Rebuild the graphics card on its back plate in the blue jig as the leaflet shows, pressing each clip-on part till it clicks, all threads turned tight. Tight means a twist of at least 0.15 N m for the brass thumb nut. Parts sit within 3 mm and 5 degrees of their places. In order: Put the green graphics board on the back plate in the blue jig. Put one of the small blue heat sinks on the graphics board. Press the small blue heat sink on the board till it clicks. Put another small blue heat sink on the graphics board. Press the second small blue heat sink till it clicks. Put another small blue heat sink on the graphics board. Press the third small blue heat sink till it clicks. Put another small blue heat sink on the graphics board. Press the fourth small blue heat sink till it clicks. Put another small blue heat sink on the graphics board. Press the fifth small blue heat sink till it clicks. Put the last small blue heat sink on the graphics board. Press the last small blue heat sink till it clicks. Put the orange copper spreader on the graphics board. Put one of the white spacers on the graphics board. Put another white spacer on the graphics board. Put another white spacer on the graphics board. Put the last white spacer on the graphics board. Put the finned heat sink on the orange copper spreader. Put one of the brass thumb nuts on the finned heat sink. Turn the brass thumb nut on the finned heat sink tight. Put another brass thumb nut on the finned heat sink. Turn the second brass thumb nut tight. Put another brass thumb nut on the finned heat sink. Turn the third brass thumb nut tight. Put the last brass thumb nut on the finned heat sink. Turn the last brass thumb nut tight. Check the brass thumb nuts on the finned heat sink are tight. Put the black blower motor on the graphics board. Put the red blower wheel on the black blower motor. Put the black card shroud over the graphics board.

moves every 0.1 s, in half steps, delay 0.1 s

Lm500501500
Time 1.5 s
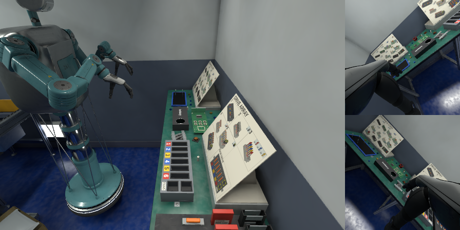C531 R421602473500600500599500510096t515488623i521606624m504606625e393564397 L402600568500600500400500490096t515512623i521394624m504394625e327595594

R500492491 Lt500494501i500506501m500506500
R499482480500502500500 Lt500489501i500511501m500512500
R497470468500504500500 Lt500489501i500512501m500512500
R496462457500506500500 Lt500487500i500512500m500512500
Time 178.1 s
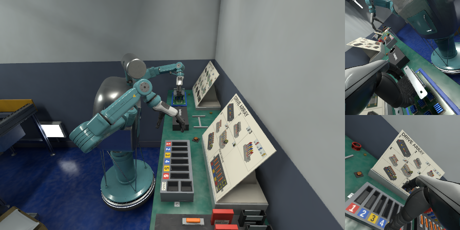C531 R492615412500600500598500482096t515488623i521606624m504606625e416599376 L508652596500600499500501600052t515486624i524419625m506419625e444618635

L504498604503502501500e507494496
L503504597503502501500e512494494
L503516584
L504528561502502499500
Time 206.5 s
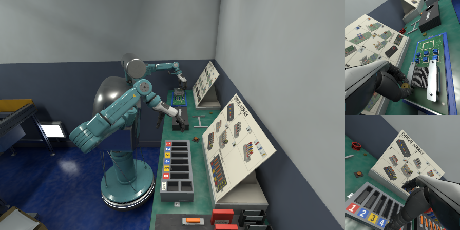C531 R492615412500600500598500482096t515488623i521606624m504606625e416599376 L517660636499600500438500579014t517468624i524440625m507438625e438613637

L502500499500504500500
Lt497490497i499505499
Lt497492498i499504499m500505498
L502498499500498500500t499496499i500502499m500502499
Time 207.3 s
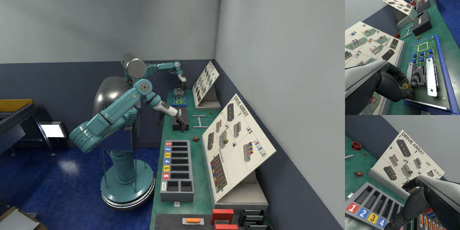C531 R492615412500600500598500482096t515488623i521606624m504606625e416599376 L517660636499600500428499570018t517470625i524438626m507437625e432613639

L499492498499400498500t500503499i500496499m500496500
L501494497499404498500
L501498497499404498500i500497500
L500500500500404500500t499501500
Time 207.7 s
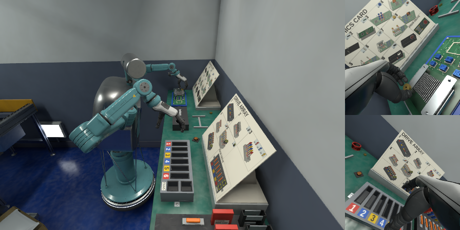C531 R492615412500600500598500482096t515488623i521606624m504606625e416599376 L517658636499600500401499515023t516472624i524435625m507434625e423613641

L501500502500402500500e517486498
L503500501500396500500i499500500m500501500
L503498501500390500500
L501500502500384500500e583474477
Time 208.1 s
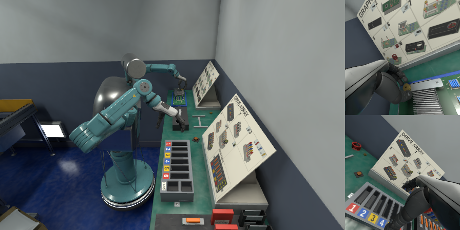C531 R492615412500600500598500482096t515488623i521606624m504606625e416599376 L517658636499600499415499448025t516473624i524433625m507433625e425611640

L501500502502378499500
L501500502503376501500
L500502500501376502500e606484448
L499508498499376503500e599484440
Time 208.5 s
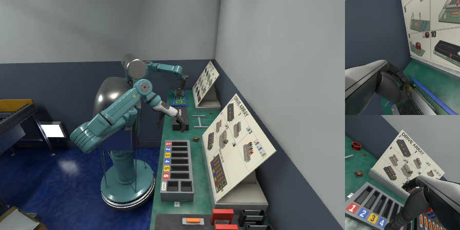C531 R492615412500600500598500482096t515488623i521606624m504606625e416599376 L518658636501600499483500401025t516473624i524433625m507434625e443607634

L499510498499386503500e590478435
L499506498501430502500e552482457
L500502500501474502500
Li501498501
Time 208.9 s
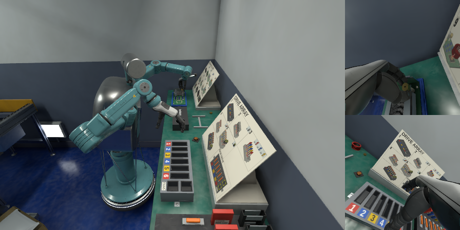C531 R492616412500600500598500482096t515488623i521606624m504606625e416599376 L518659636501600500554499416024t516473624i523435625m507434625e459603623

hold
Lm500501500
Lt499495500i500504500m500505500
L501504502
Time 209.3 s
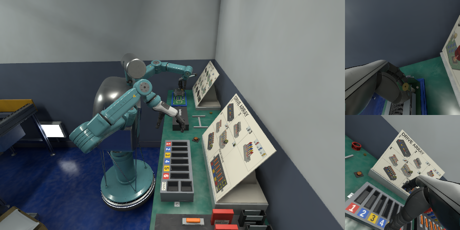C531 R492615412500600500598500482096t515488623i521606624m504606625e416599376 L517659636500600500555500417022t515473624i524436625m507435626e460603623

L501506502500504500500t500495500i500505500m500506500
L500502500500512500500t500499500i500501500m500501500
L500500500500544500500t501495498i500502499m499503498
L500502500499584498500t501489496i499504498m499505497
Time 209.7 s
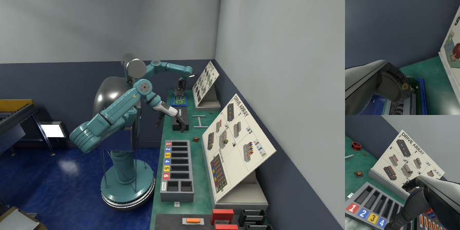C531 R492615412500600500598500482096t515488623i521606624m504606625e416599376 L517660636500600500549500413017t515470625i524439626m507438626e459603623

L500500500499610498500t501487496i499505498m499506497e413496554
L500500500500620500500m500505498
L500500500500620500500
L500500500499620498500
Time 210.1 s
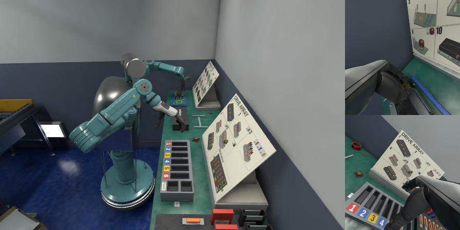C531 R492615412500600500598500482096t515488623i521606624m504606625e416599376 L517660636500600500474500404014t516468624i524439625m506440624e444603633

L500500500499618498500t499489497e407526534
L500500500499614498500
L500500500498608501500
L501498502497598499500
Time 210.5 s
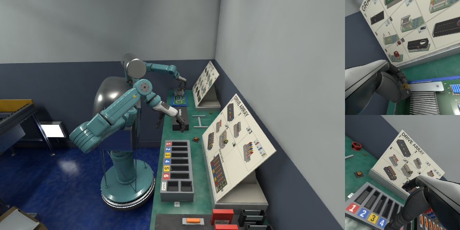C531 R492615412500600500598500482096t515488623i521606624m504606625e416599376 L517660636499600500411499455014t516468624i524439625m506439625e425608640

L500498500499592498500
L500500500501590497500
L501500502500590500500
L501498502500592500500
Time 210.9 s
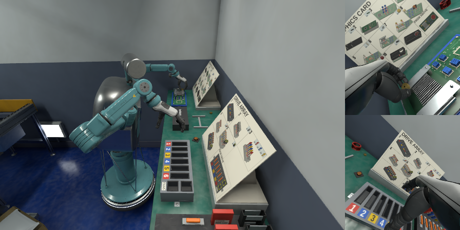C531 R492615412500600500598500482096t515488623i521606624m504606625e416599376 L517660636500600500402500519014t516468624i524439625m506439625e422611641

L501498502500600500500e571506486
L500500500500604500500
L501500497499574498500t498490497i499506498
L501498497500532500500
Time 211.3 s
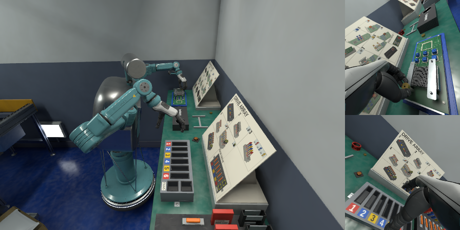C531 R492615412500600500598500482096t515488623i521606624m504606625e416599376 L517660636500600500436500577014t516468624i524439625m506439625e435612638

L499498498501508502500
hold
hold
L502498499500498500500t499494498i499503499m500503499
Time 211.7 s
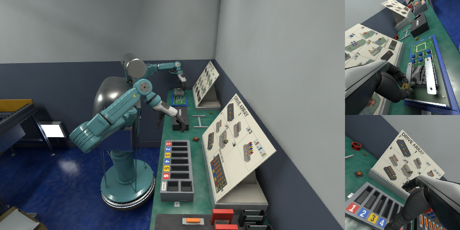C531 R492615412500600500598500482096t515488623i521606624m504606625e416599376 L517660636500600500442500581014t516468624i524439625m506439625e439613636

L502496499500490500500t500499500i500501500m500501500
L500494500501454502500t500501500i500499500m500499500
L500492500501418502500t500501500i500498500m500498500
L498492501502402499500t500501500i500497500m500497500
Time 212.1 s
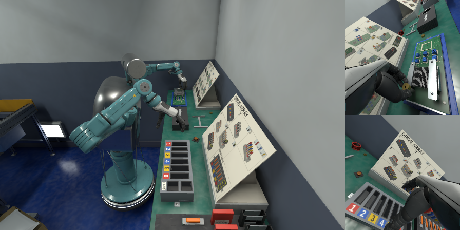C531 R492615412500600500598500482096t515488623i521606624m504606625e416599376 L517659636499600500420499560018t515471624i524438625m506438625e431613639

L499494498501402497500
L499496498499404498500i500498500
L502498499497404499500t500501500i500498500m500498500
L500500500500404500500t500501500
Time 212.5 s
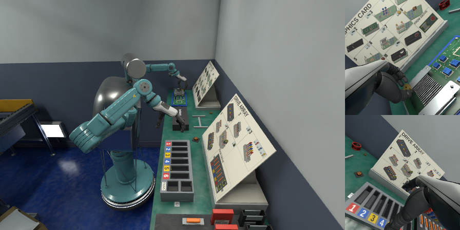C531 R492615412500600500598500482096t515488623i521606624m504606625e416599376 L517658636499600500400499504021t515471624i524436625m506436625e422613641

L500500500500402500500m500498500e519486497
L503500501500396500500t500501500i500499500
L503498501500388500500
L501502502500382500500e588470475
